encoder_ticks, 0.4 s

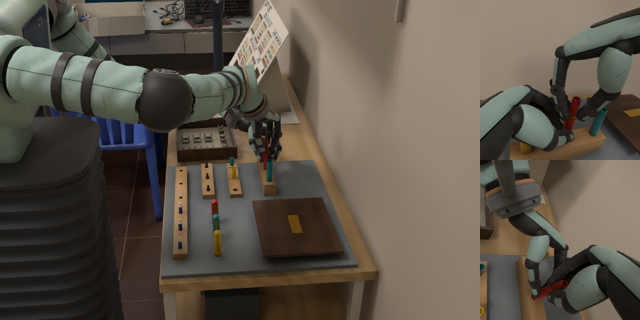R joints 81 37 -83 87 76 -52 52, 549 -9 96, -1 -1 -100, 77 64 -1, 4, tips 10 31 103, 20 46 105, 5 48 105. L joints 32 15 -24 86 59 -49 57, 551 -4 66, -1 -82 -57, -100 1 0, 6, tips 11 -31 104, 20 -49 106, 5 -49 105. Torso joints 286. Base. Camera 391 -1082 661, 8 87 -48, 100 -9 0
2973,2473,1104,3033,2913,1454,2639,4,10,31,103,20,46,105,5,48,105,2407,2221,1771,3023,2720,1487,2697,6,11,-31,104,20,-49,106,5,-49,105,286,0,0,2048

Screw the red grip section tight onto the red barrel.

3010,2361,1084,3023,2870,1023,3420,0,15,44,98,18,39,102,5,40,101,2407,2220,1771,3024,2717,1486,2700,0,15,-47,98,18,-39,102,4,-42,102,285,0,0,2048
